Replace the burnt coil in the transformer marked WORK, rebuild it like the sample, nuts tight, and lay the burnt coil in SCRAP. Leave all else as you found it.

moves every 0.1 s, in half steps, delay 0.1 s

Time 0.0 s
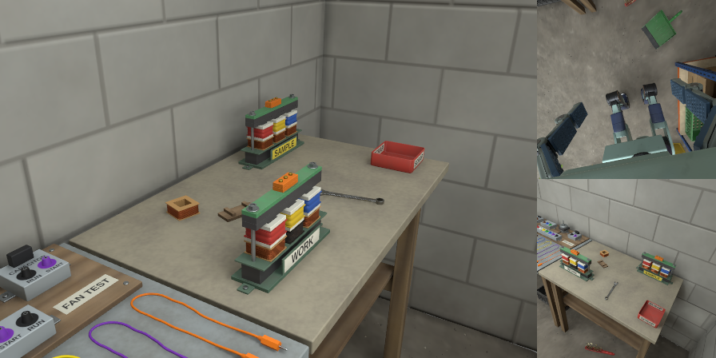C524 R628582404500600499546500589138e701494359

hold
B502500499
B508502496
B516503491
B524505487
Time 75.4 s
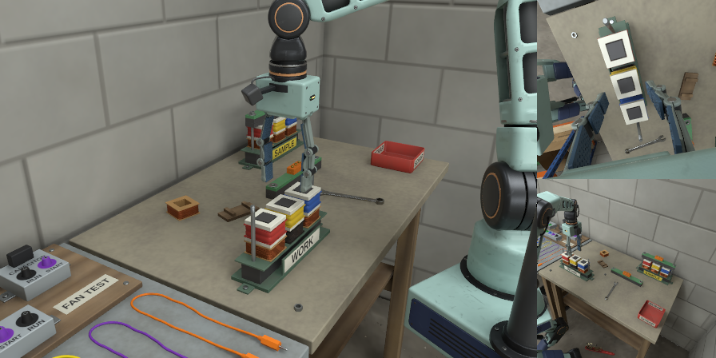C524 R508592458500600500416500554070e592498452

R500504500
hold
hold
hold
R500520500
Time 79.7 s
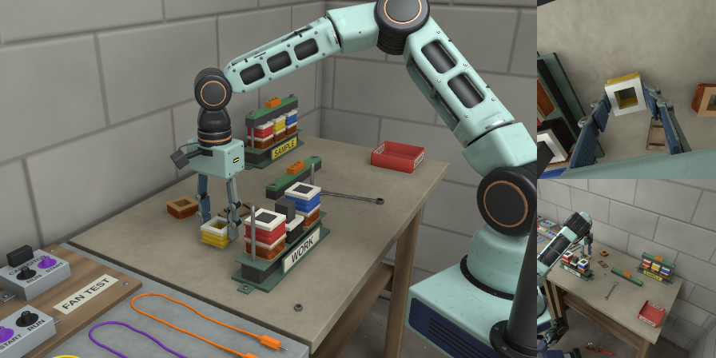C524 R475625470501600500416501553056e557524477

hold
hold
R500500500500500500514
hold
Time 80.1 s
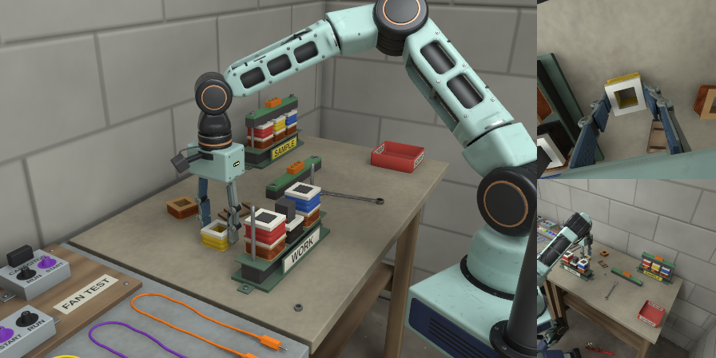C524 R475625470501600500416501553056e557525477

hold
hold
hold
hold
R502484499
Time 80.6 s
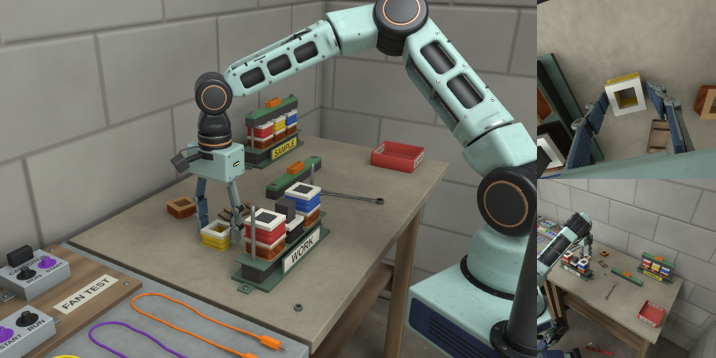C524 R475625470501600500416500553070e557525477

R502454499
R502424499
R504406498
R517404494500500500497e533466482
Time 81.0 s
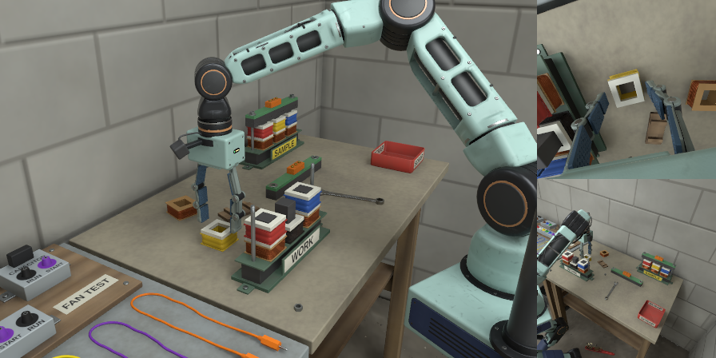C524 R475614470500600500415500553070e561519474

R538406486e549458478
R561424479
R581446470
R591470467
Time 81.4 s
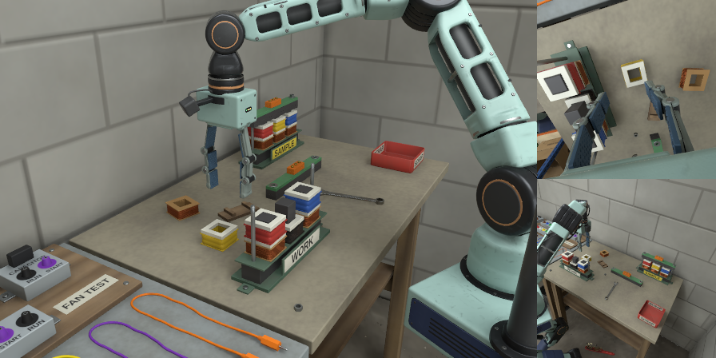C524 R483597468500600500415499553067e570512469

R599488465
R589500468
R568504476e553474454
R540504485
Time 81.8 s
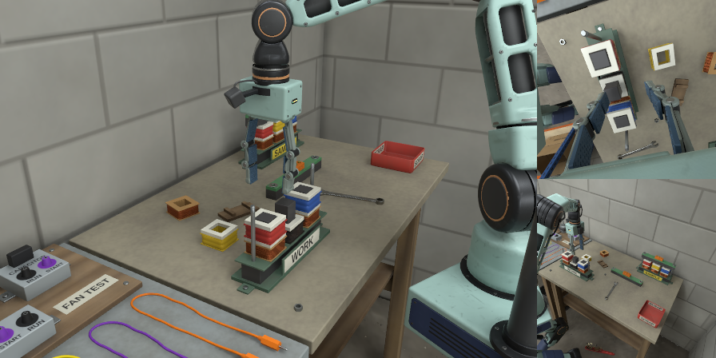C524 R504592460499600501416499554067e591499454

R517502494
hold
hold
hold
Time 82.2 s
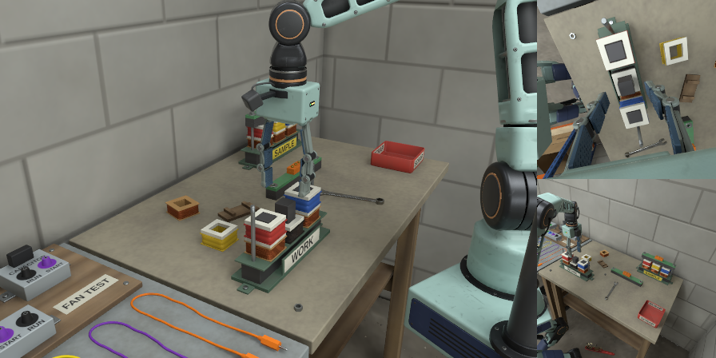C524 R508593458499600500416500554067e592498452

R500526500
R500552500
R500562500
R500560500
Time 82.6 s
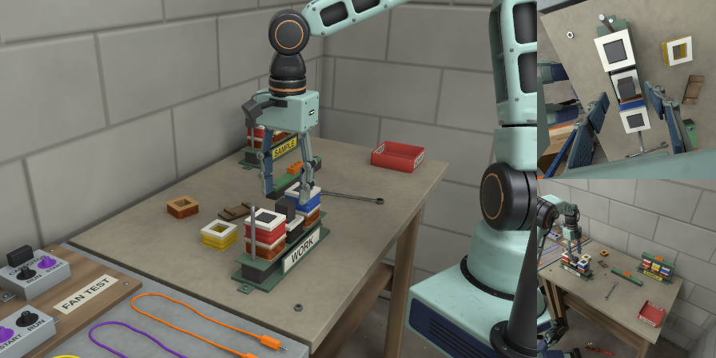C524 R508600458500600500416500554067e590500456

R500546500
R500528500
R500512500
hold
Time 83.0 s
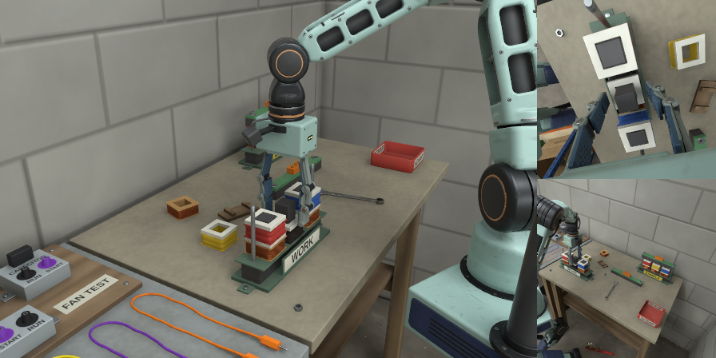C524 R508609458500600500416500554067e587501459

hold
R500498500500500500482
hold
hold
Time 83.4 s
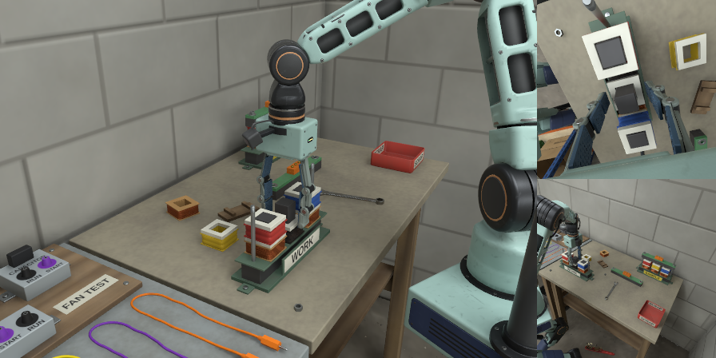C524 R508609458500600500416500554059e587501459

hold
hold
hold
R500500500500500500495
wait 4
R500468500
R500434500
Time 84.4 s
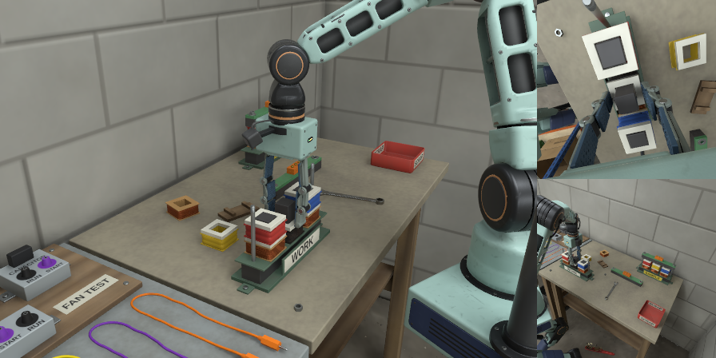C524 R508608458500600500416500554053e588501457

R504408503
R509400509e528486466
R525408533
R543428557
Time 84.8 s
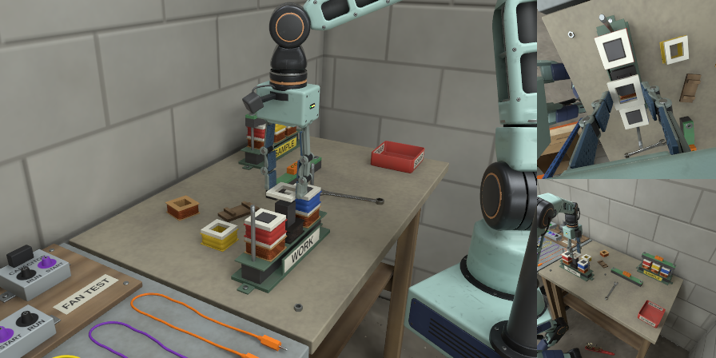C524 R509588460499600500416499554053e595497450

R557458577
R564484587501500497500
R569500591
R566506590
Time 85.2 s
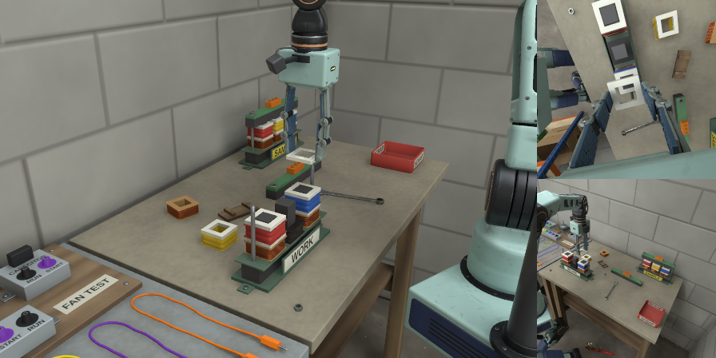C524 R521581477499600500416500554053e606498452

R564518587
R561534584
R552558570
R538578555
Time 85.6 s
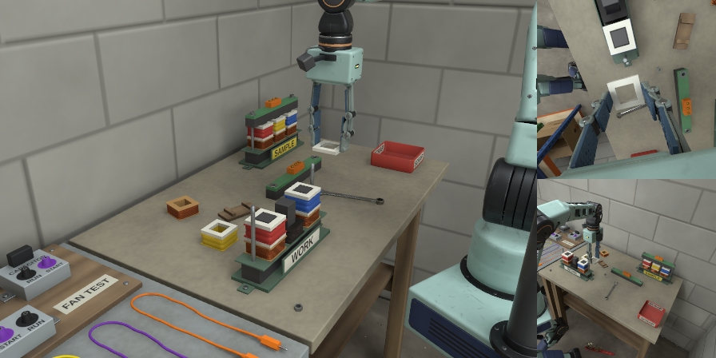C524 R535586495500600500415500553053e614502460

R521594530
R508606512
R501608502
R498606501
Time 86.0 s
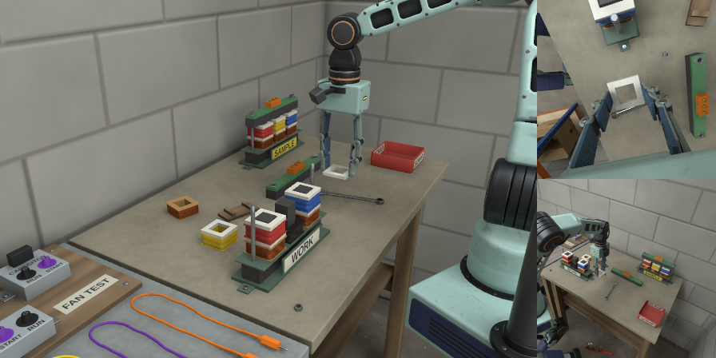C524 R539608501501600500415501553053e613507468

R499586498
R499562498
R500540500
R500522500
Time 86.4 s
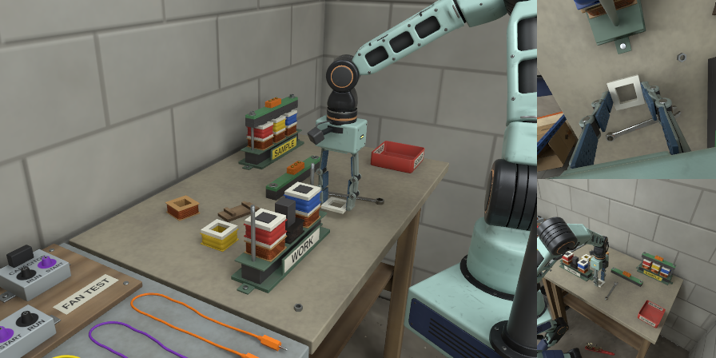C524 R539625501500600500416500553053e610510475

R500510500
hold
hold
R500502500500500500515
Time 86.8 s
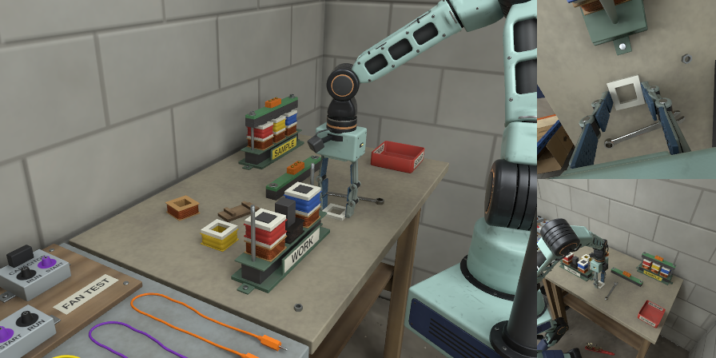C524 R539627501500600500415500553053e610511475

hold
R500500500
hold
R500482500
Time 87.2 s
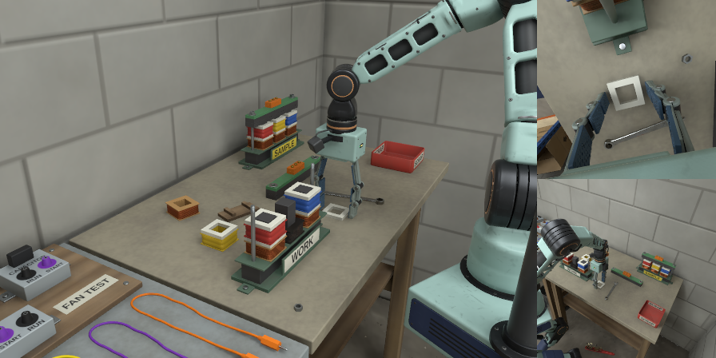C524 R539627501500600500415500553068e610511475

R500452500e513488480
R497422493e515480466
R488404484e510472455
R477402467499500498500e499472452
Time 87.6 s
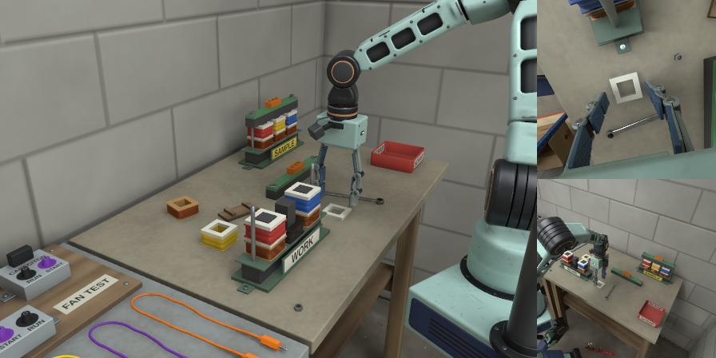C524 R538615500500600500416500554068e612506468

R465410450
R453426436
R446444424
R438462414
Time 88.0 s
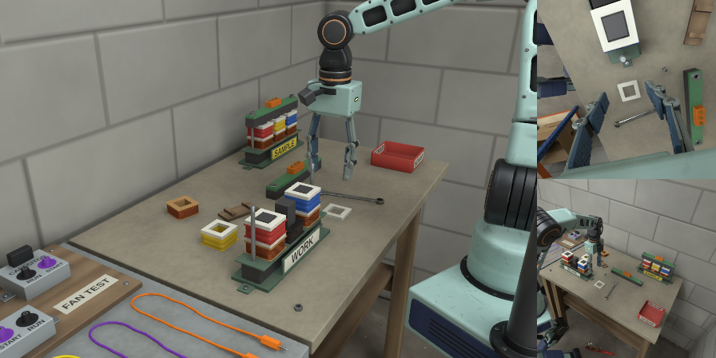C524 R530597489500600500416500554068e608501458

R435482412
R434494410
R435500412
R443500419
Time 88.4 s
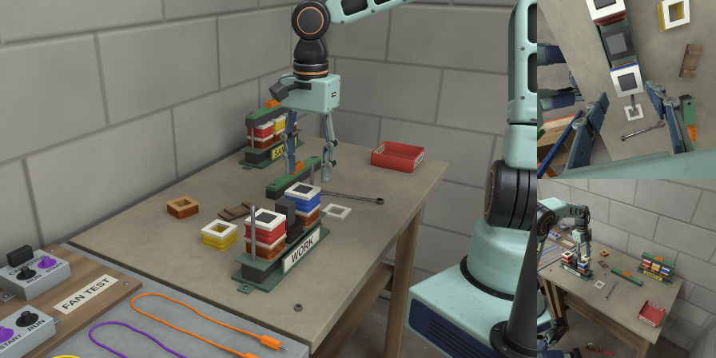C524 R518593472501600500416501554068e600499455

R457500439499500503500
R473500462
hold
R497500499
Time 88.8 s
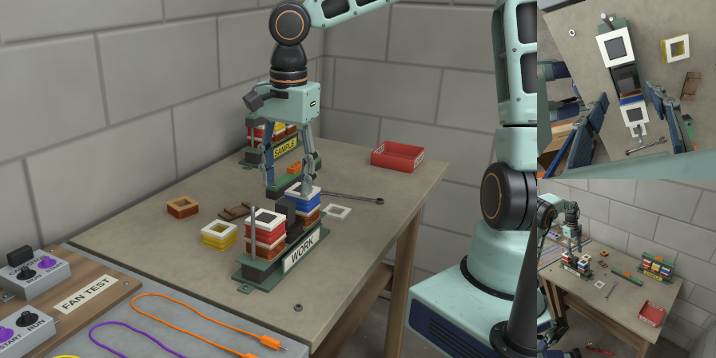C524 R508593459501600501416500554068e592499453

hold
hold
R500522500
R500544500
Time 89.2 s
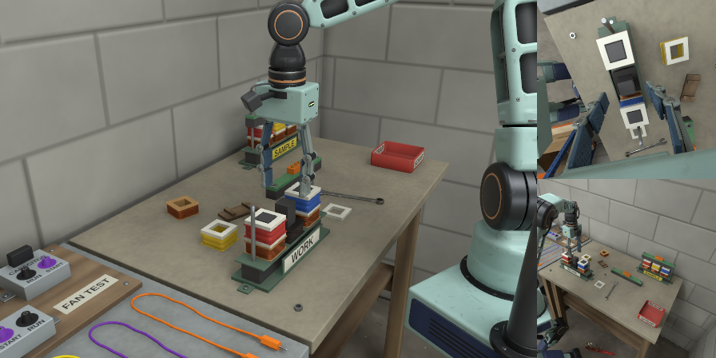C524 R507593458500600500416500554068e592499454

R498556501
R499560503
R499560503
R500552500
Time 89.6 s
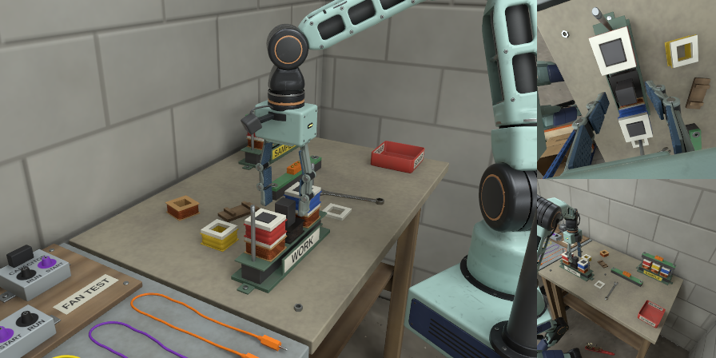C524 R507606459501600500416500554068e588502459

R500538500
R500522500
hold
R500502500
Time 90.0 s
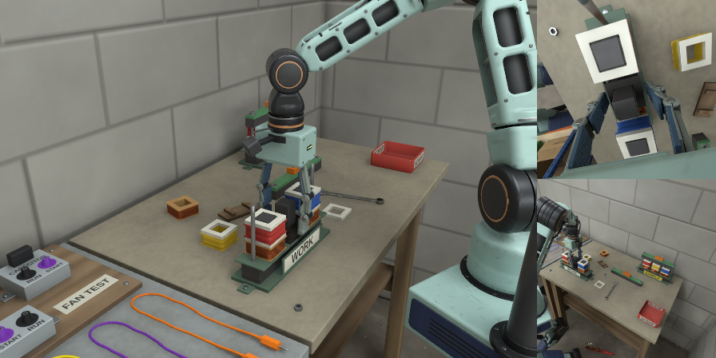C524 R508613459500600500416500554068e586503461

R500500500500500500483
hold
hold
hold
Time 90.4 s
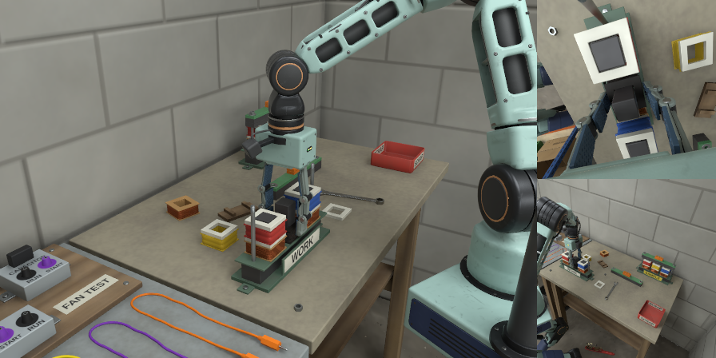C524 R508613459500600500416500554056e586503461

hold
R500500500500500500494
hold
hold
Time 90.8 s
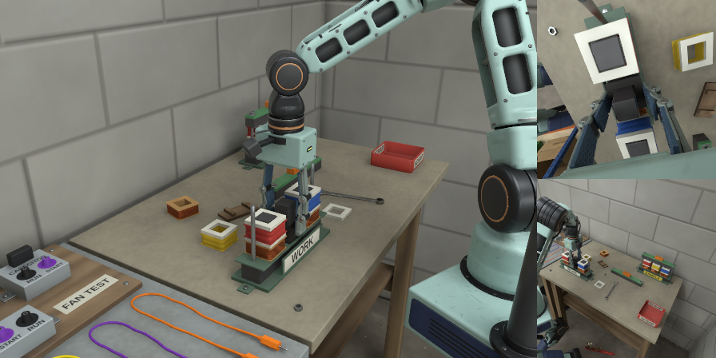C524 R508613459500600500416500554056e586503461

R500468500
R500434500e525486479
R500408500e530482470
R501394502e529482464
